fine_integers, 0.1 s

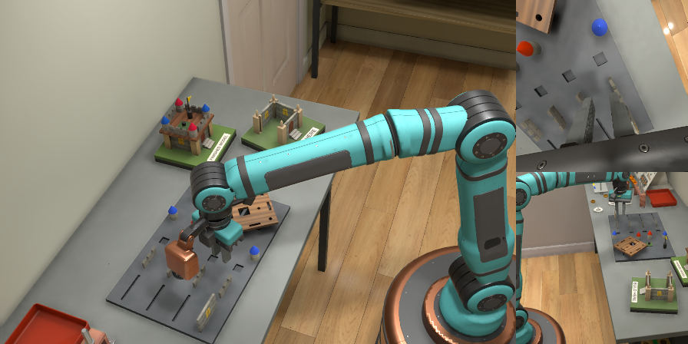R 722 183 110, 0 -1 -100, -83 55 -1, 21. Camera 491 995 1214, 11 -69 -71, -99 -12 -4
72164,18259,10970,14884,-27656,120,2147

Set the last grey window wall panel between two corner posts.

73522,25356,10278,17339,-26164,-28,2147
